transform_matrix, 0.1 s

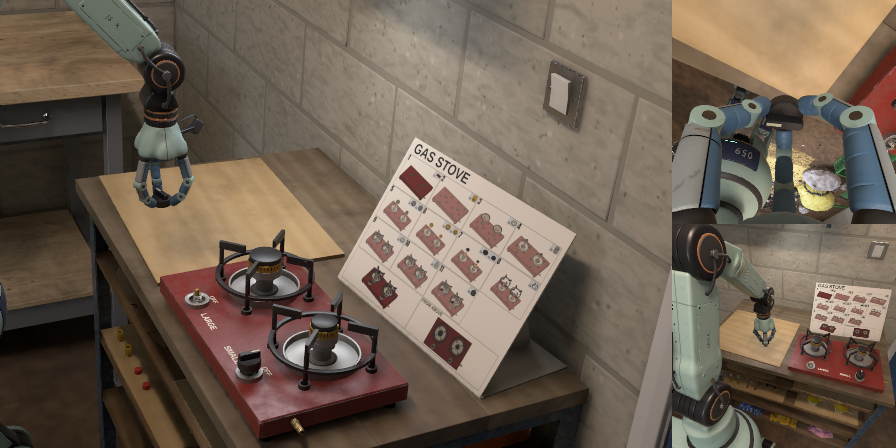R 362 -16 139, 0 2 -100, -7 -100 -2, 29, tips 0 -22 146, 20 11 146, -19 11 146. Base. Camera -149 -1677 988, 42 79 -46, 90 -44 7
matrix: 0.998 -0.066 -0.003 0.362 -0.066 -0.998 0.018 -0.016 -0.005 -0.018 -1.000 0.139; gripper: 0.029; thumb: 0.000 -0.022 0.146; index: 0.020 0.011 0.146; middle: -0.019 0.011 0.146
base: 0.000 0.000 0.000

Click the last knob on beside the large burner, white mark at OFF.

matrix: 0.946 -0.323 0.002 0.361 -0.323 -0.946 0.013 -0.042 -0.002 -0.013 -1.000 0.140; gripper: 0.014; thumb: 0.000 -0.004 0.137; index: -0.004 -0.002 0.132; middle: 0.004 -0.002 0.132
